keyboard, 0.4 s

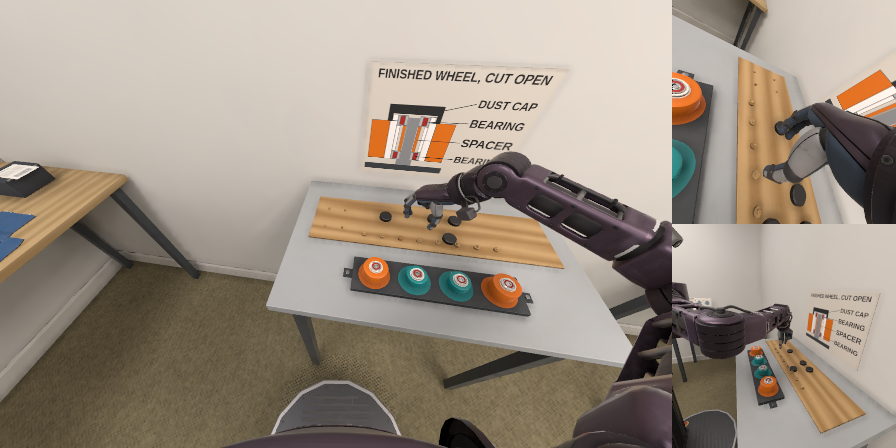R 204 405 371, 0 100 0, -69 0 72, 47, tips 13 10 105, 20 69 105, 5 69 105, -8 34 55, -18 33 50. Base. Camera 1361, 0 75 66, 100 0 0

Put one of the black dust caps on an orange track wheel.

> d61 f23 w57 e14
